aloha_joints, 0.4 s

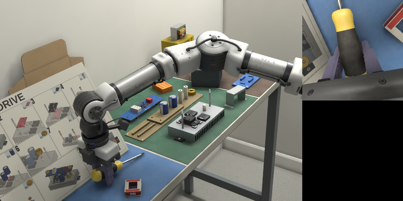R joints -32 106 -112 66 -67 81 162, 544 556 18, 2 -5 -100, -94 -35 0, 32. Torso joints 616. Base. Camera -306 831 697, 79 -41 -46, -49 -87 -7
[-0.550, 1.855, -1.947, 1.160, -1.172, 1.405, 2.830, 0.29, 0.616, 0.000, 0.000, 0.000]

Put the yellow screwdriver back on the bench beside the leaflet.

[-0.518, 1.851, -1.932, 1.205, -1.178, 1.347, 2.842, 0.27, 0.616, 0.000, 0.000, 0.000]
